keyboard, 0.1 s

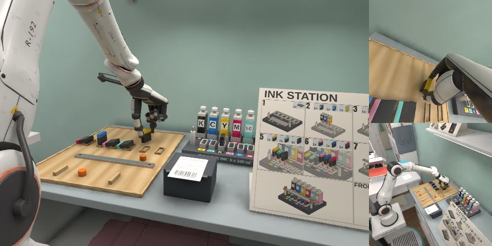R -137 292 882, 1 100 -1, 52 0 85, 24, tips 21 33 177, 22 95 178, 9 62 105, -14 57 94, -30 55 84. Base. Camera 347, 1 28 96, 100 -2 0

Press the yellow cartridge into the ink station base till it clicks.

> d7 r9 s3 x16 thumb 0 2 0 index 0 -2 0 middle 0 0 -1 ring 0 0 -1 little 1 0 -1
